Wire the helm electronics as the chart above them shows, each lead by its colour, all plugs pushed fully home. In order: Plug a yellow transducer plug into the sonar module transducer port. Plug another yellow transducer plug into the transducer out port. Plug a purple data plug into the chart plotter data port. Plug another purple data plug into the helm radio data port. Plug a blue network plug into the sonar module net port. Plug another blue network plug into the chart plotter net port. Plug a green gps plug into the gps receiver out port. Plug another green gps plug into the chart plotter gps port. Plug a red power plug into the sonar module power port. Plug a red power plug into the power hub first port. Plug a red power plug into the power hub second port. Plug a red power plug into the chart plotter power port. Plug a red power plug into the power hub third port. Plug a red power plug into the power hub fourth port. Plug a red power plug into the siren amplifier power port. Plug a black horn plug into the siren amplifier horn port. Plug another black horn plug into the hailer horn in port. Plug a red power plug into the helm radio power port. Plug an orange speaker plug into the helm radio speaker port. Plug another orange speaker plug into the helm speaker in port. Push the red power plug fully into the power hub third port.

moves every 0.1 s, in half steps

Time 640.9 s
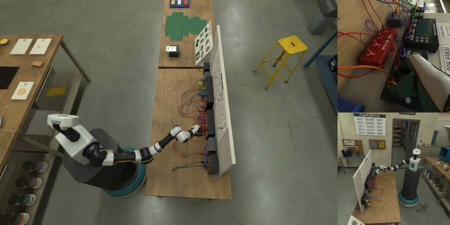C562 R551840380576564487517500599003t518533624i516558625m506545563r490543556l478542550e441831335

R507496497t505535483i507467482
R497496500
R496496498
Rt500535483
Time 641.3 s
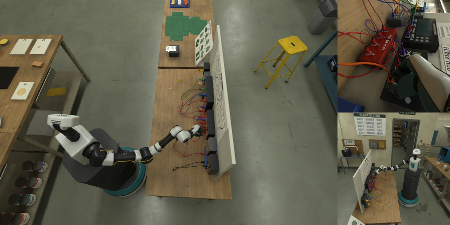C562 R551841380576564487517500599003t520534624i516558625m506545563r490543556l478542550e441831336

hold
hold
hold
hold
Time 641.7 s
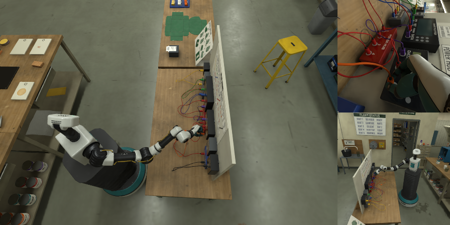C562 R551840380576564487517500599003t519534624i516558625m506545563r490543556l478542550e441831336

R495496497
R490496498
R489496499
R490496500t499535483
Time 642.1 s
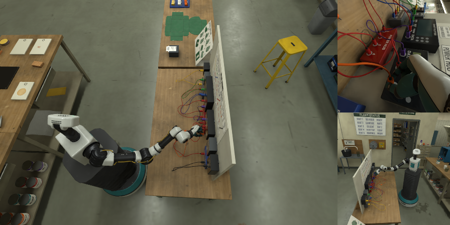C562 R550841379576564487517500599003t519534624i516558625m506545563r490543556l478542550e441832335

hold
R496496501
hold
hold
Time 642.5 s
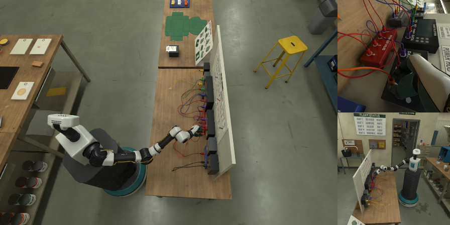C562 R550841380576564487517500599003t514534624i516559625m506545563r490543556l478542550e441832334

hold
Rt506534484i507466481
R496494501
hold
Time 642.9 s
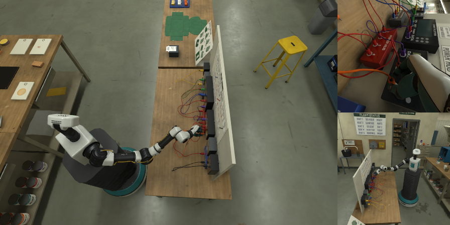C562 R550841380576564487517500599002t513534624i516559625m506545563r490543556l478542550e441832334

hold
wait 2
R496494498500502500500
R495492497t508534484
R493492498500502500500
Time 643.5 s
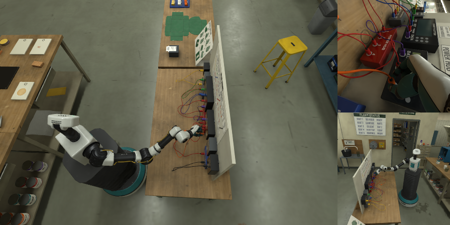C562 R550840380576564486518500598002t513534624i516559625m506545563r490543556l478542550e441832335

R495492497
hold
R496496498
hold
hold
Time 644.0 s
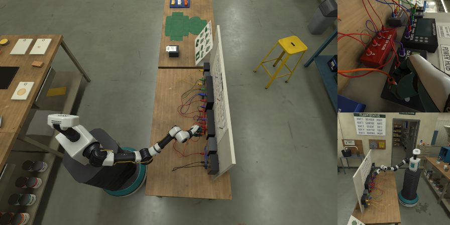C562 R549840379576564486518500598003t514534624i516559625m506545563r490543556l478542550e441832334

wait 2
R499496498502494499500
R500494497502488499500
R503494497502488499500
R504494499500494500500
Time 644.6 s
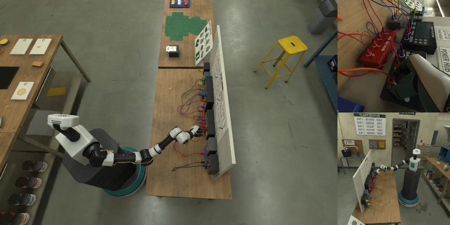C562 R550840379577564491513500599003t514534624i516559625m506545563r490543556l478542550e441832332

R503494500t508534483
R504494502
R503494500
R504496499
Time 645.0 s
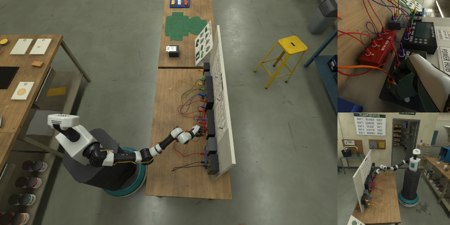C562 R551840379576564491512500599003t515534624i516559625m506545563r490543556l478542550e442830333

R506496498
R506496498
R507496497
R507496497
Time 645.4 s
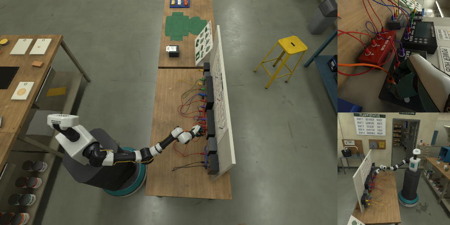C562 R552840379576564491512500599003t518534624i516559625m506545563r490543556l478542550e443829334

R497496500500500500500
R493496498
hold
hold
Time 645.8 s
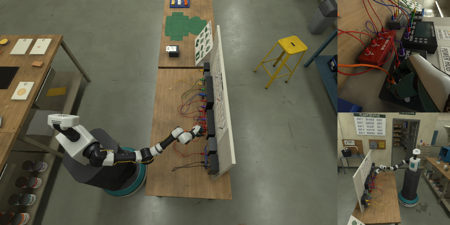C562 R552840379576564492511500599003t517534624i516559625m506545563r490543556l478542550e443829334

hold
hold
hold
R499496496499498498500
R501494494499494498500t504534484
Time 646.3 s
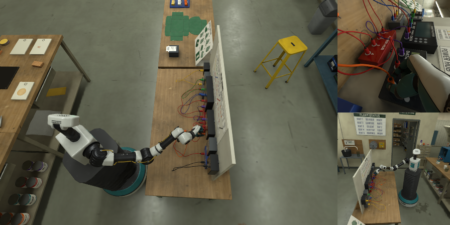C562 R552840379576564492511500599003t517534624i516559625m506545563r490543556l478542550e443829334

R504494492499494498500
R508494494
R511496494500500500500
R511496494
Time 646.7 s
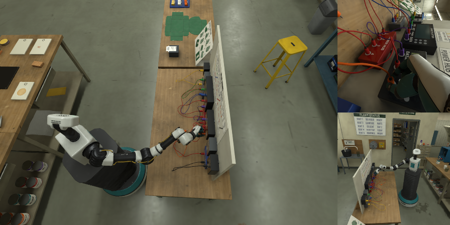C562 R553839379577564494508500600003t517534624i516559625m506545563r490543556l478542550e444827333

R512494493
R514494492
R515494490
R518496491
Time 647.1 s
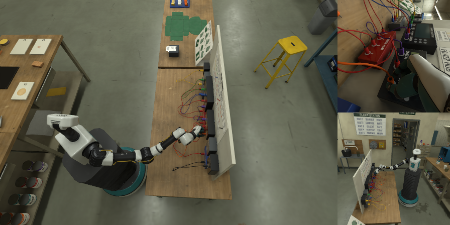C562 R554839379576564494507500600003t518534624i516559625m506545563r490543556l478542550e444826334

R515496490
R515494490t502535483i506467482
R520494489
R521494488
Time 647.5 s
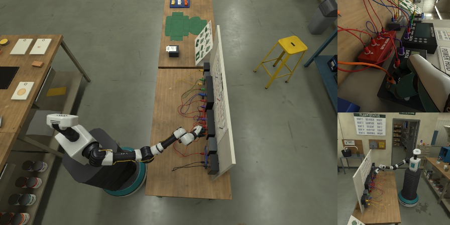C562 R555839379576565495507500600003t519534624i517559625m506545563r490543556l478542550e445824335

R524496488
R526496487
R500500500500500500500
hold
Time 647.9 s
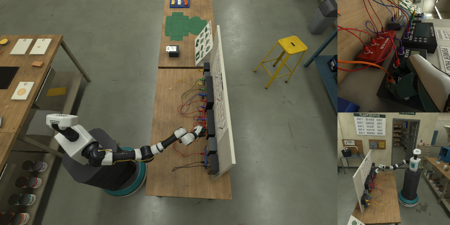C562 R555839378576565495507500600002t520534624i516559625m506545563r490543556l478542550e445824335

hold
hold
hold
hold
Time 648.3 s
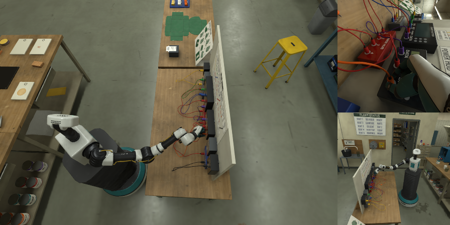C562 R555839379576565495507500600003t519534624i516559625m506545563r490543556l478542550e445824335

R498496501500500500500
hold
hold
hold
R496494501
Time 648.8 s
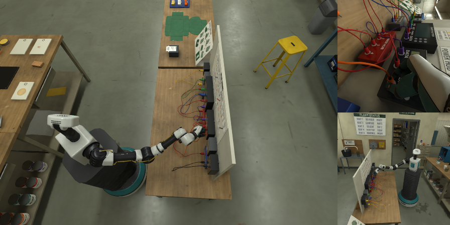C562 R555839379575565495507500600003t519534624i516559625m506545563r490543556l478542550e445825335

hold
hold
hold
Rt501530487i505471486
R500496500t500513496i502487496
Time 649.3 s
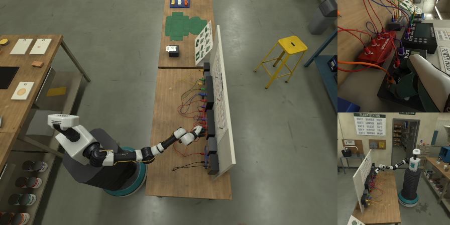C562 R555839379576565495507500600003t519534624i516559625m506545563r490543556l478542550e445825335

R503500500t500499500i500501500
Rt500497500i499503500
Rt499496500i499505500
Rt498490500i499511500m500498503r500500503l500499503
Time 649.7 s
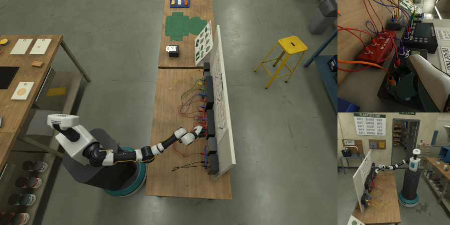C562 R556840379576565495507500600009t519530624i515563625m506545563r490543556l478542550e445824335

Rt497491500i500509500m500499503r500499504
Rt497494500i500505500m500499507r500498507l501498506
Rm500499507l500499503
Rt498501500m500500507r500500504
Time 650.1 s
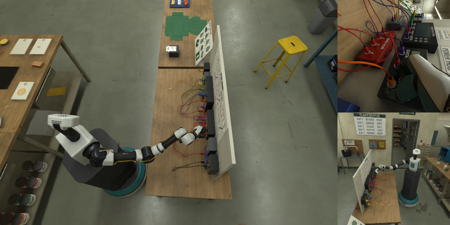C562 R555840379576565495507500600019t516522624i515571626m506543570r490541563l478540556e445824335

Rt499501500m500500505r500500502l500500502
R497496500m500500502r500500502
Rm500500501
Rr500500502l500500502
hold
Rl501500501
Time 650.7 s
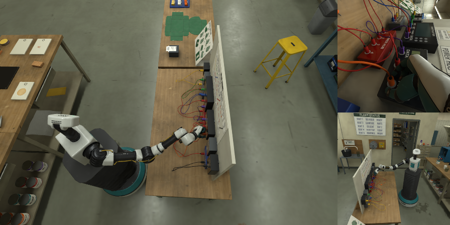C562 R556840379576565495507500600018t515523624i515571626m506543574r490541566l478539559e445824335

R494494499l501500501
R488484502r500499500
R480472501
R468460502
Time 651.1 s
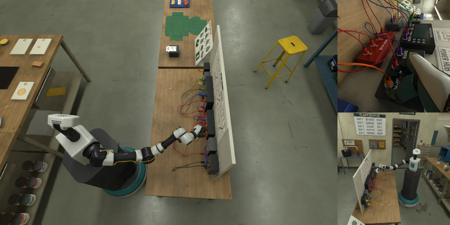C562 R554837379576565495507500600018t515523624i515571626m506543574r490540566l479539560e445825334

R457456507
R434458517498500501500
R412466527497500503500
R394474534
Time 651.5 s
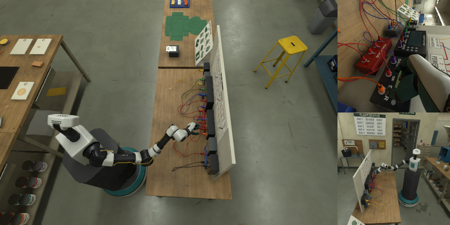C562 R540830383575566494507501600018t515523624i515571626m506543574r490540566l479539560e442831331

R389478535
R407484531
R432488521
R463492512
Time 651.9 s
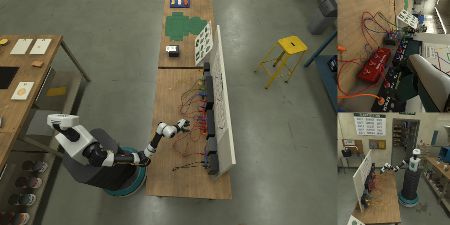C562 R523827388575566494507501600018t515523624i515571626m506543574r490540566l479539560e436840331

R485494504
hold
hold
R496496501
R496498501498500501500
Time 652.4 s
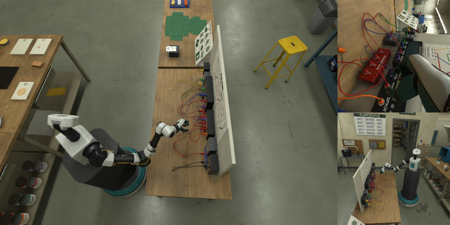C562 R523827388575566494507501600018t515523624i515571626m506543574r490540566l479539560e435840332

R492524509496486508500
R489558522492468519500
R485592530490452526500
R482608535490444529500
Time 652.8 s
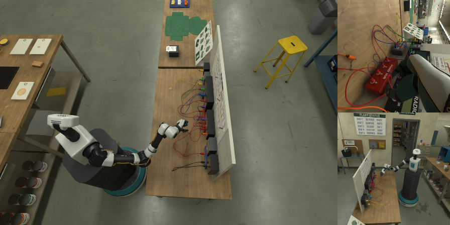C562 R521838392567574504488506599018t515523624i515571626m506543574r490540566l479539560e436839331

R476618534494440531500
R473616534497440531500
R474596526500450526500
R479568519503464516500
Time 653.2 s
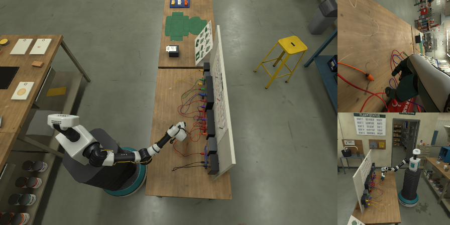C562 R516862400546586524450503587018t515523624i515571626m506543574r490540566l479539560e439835336

R486536508502480509500
hold
hold
hold
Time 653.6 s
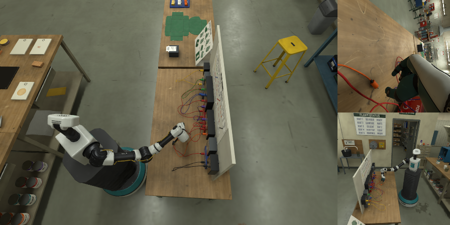C562 R514867401540587528443500582018t515523624i515571626m506543574r490540566l479539560e440833338

hold
R497496500
hold
R497496500
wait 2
R501514502508502488500
R507532505517506473500
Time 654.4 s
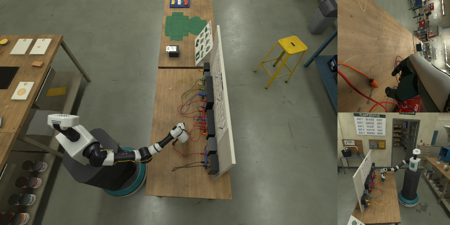C562 R515868401542586530443500582018t515523624i515571626m506543574r490540566l479539560e439834337

R508550507522508464500
R509550508524508463500
R505548506519506469500
R502540506514504479500
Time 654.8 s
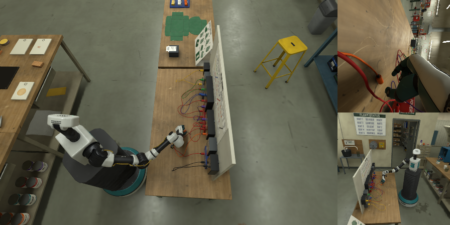C562 R518878403563567539448500585018t515523624i515571626m506543574r490540566l479539560e432844329

R500532503508502488500
R498528501
R497526500
R497520500
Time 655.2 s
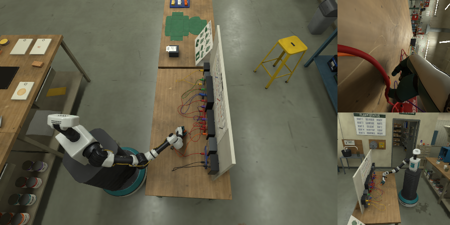C562 R518885403566564540448500586018t515523624i515571626m506543574r490540566l479539560e430846329

R497516500
R497510500
hold
hold
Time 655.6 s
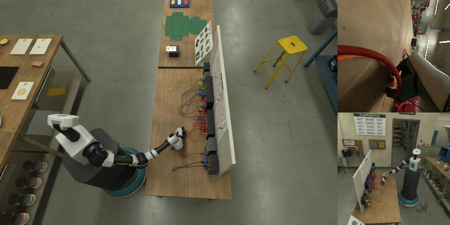C562 R519887403566564540448500586018t515523624i515571626m506543574r490540566l479539560e430846330

hold
Rt500505500i500495500
hold
Rt500505500i500495500
Rt500505500i500494500
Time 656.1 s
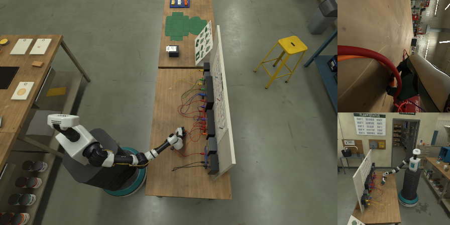C562 R519887403566564540448500586011t515528624i516566626m506543574r490540566l479539560e430846330

Rt500505500
Ri500494500
Rt500505500i500494500
Rt500503500i500497500
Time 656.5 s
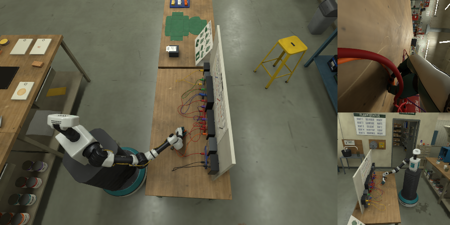C562 R518887403566564540448500585005t515532625i515561626m506543574r490540566l479539560e430846330

Rt501511497i502488496m500500499r500500499l500500499
Rt503523491i505477490m500500497r500500497l500500497
Rt504532485i506469484
Rt504532484i503468482m500500497r500500497
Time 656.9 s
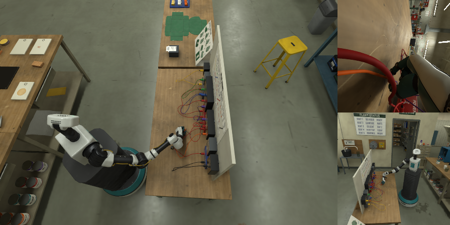C562 R518886404566563540448499585000t509537623i523557625m506543571r490540563l479540557e430845330

Rt509532484i497468481m500500497r500500497l501501498
Rt515531485i503468482m500500497r500500497l501501498
Rt518531485m500500497r500500497l501501498
Rt518532484m500500497r500500497l500500498
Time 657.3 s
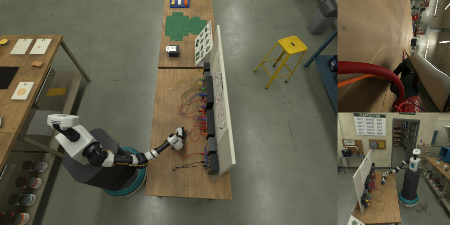C562 R519887403566564540448500585001t508535623i517558625m506543567r490540560l479541555e430846330

hold
Rt514531486i505473486m500500497r500501497l500500498
Rt510526489i504478490m500500497l500501498
Rt506522492i503482493
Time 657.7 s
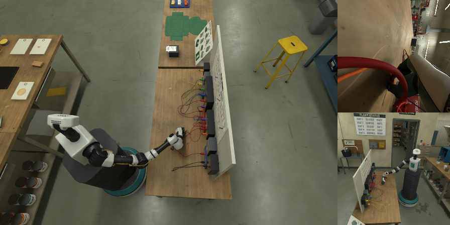C562 R519887403566564540448500585003t517533624i516558625m506544564r491541557l479541552e430846330

Rt505526490i504479491m500501498r499501499l500501498
Rt505529487i505475488
Rt506534484i507470484r499502499
R496486501t506535483i507468483m500501500
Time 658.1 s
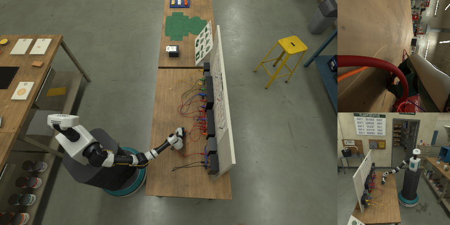C562 R519887403566564540448500586003t517533624i516558625m507545562r490542556l478542551e430846330

R494470499i507469483
R495450491500504500500t504533484i506470484
R497434480498506501500t501525490i505477490m500500499r500501499
R496416460498514501500t498517494i502485494
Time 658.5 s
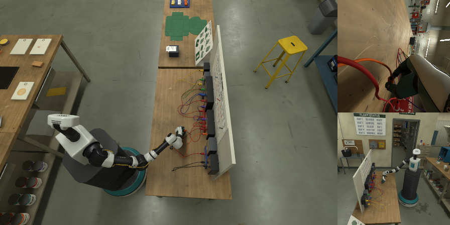C562 R518877401566565538451500587003t520534624i516559625m507545562r490543556l478542550e430846326

R494404441497520503500t498515495i503486495
R498402427497526503500t498517494i503484494
R507404420497530500500t499520492i504480491m500500501
R521412414499534498500t500524490i504476489
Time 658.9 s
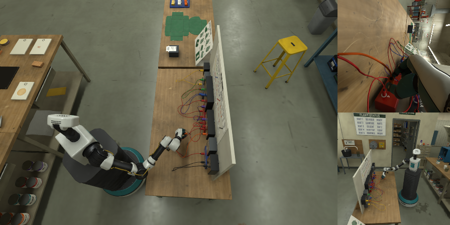C562 R519859385572566523468502595003t518534624i517559625m507545562r490543555l478542550e431844310

R531422411500536500500t501527488i505473487
R541430408500538500500
R547436406499538498500t499519493i503480492m500500499
R552440405500540497500t499514495i503484494
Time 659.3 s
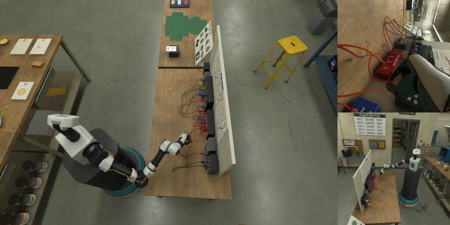C562 R528845366575566504493502600003t518534624i516559625m507545562r490543555l478542550e434835296

R553444403502538496500
R551458420502532496500t499516495i503483494m500500501
R548472438500522497500t499515495i502484494
R545490467500514500500t500517494i503483493
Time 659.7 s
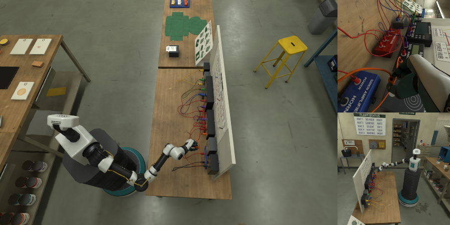C562 R539839350576565490513500599004t516533624i516559625m507545562r490543555l478542550e437827289

R542500485t501516495i503484494
R532508498t501517494i503483493
R521504501t500516495i502484494
R508500501
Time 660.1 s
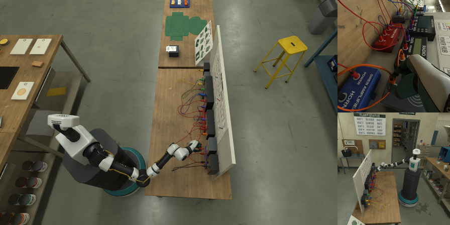C562 R545840349575565489514501599004t516533624i516559625m507545563r490543555l478542550e439828296

R500498500500500497500t501516495
R497496500
hold
hold
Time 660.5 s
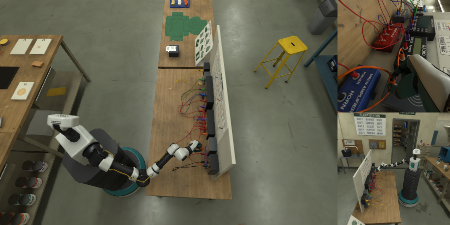C562 R546840349576564489514500599004t515533624i516559625m507545563r490543555l478542550e439829296

hold
R500494500500494500500
R503494497500488500500
R506492495499486498500
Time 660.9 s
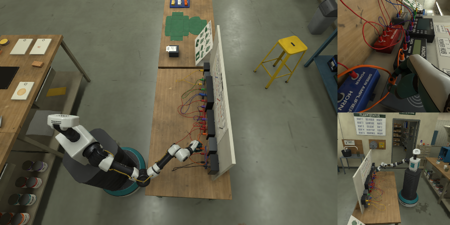C562 R547840349576564493509500600004t515533624i516559625m507545563r490543555l478542550e439828296

R503494497502488499500
hold
R497494500
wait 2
R499496498499498498500
